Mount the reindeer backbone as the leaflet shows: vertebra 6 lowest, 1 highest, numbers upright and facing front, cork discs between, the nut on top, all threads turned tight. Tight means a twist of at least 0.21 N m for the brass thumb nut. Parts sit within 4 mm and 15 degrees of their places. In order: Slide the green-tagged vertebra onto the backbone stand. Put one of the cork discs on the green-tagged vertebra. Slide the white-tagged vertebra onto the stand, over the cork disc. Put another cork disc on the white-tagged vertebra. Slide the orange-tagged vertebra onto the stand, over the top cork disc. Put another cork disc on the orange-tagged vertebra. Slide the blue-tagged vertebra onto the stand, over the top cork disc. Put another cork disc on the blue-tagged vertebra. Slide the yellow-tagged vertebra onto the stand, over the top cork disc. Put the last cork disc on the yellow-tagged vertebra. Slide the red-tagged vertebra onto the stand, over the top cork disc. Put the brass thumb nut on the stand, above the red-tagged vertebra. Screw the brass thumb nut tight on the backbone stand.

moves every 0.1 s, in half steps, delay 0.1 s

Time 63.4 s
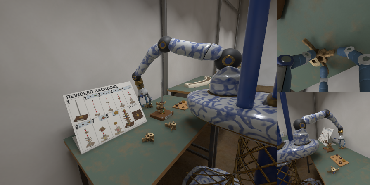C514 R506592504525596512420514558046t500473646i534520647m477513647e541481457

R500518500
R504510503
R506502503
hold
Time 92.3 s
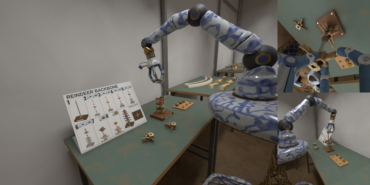C514 R527536465523596484530509595036t500480646i534520647m484512648e575453428

R500560500
R500576500
R502576500
R502562500
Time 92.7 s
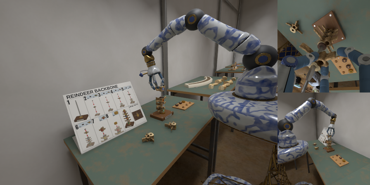C514 R527551465524596484530509595036t500480646i534520647m484512648e571458430

R500542498
R500526498
R500510500
hold
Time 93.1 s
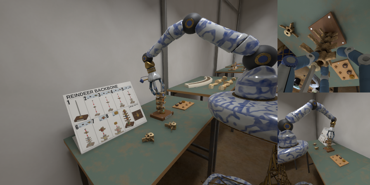C514 R527558465523596484530509595036t500481646i534520647m484512648e570460431

hold
Rt500500501m501498499
R498500502t500500501m500499500
R498498502t500500499m499500500
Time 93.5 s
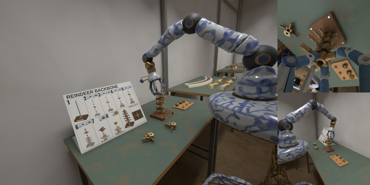C514 R527558465523596484530509595038t500479647i534520647m484512648e570460431

R497492504t500500499i501501500
R491472515t500499499i502501500m499500500
R489450531500502498500t500498499i503502500m499501499
R498450561507508495500t500493500i506503500m495503499
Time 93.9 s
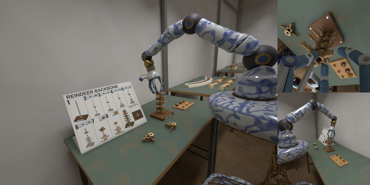C514 R526552469524596484531508595041t500478646i535521647m482513648e570461432

R514464587513514492500t500486500i510505500m486507499
R544494592521524483500t500486501m485507500
R568526578526532476500t500490500i504502499m489504499
R578552555529534474500i500500499
